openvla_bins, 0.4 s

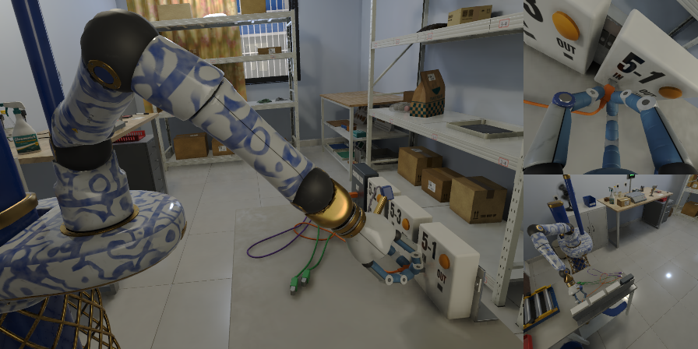R 268 172 582, 76 59 28, 9 33 -94, 7, tips 0 -19 146, 5 6 145, -5 6 143. Base. Camera 1224, -8 -94 -32

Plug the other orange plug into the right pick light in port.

128 128 130 89 133 127 14 128 128 128 128 128 128 128 128 128 128 128 128
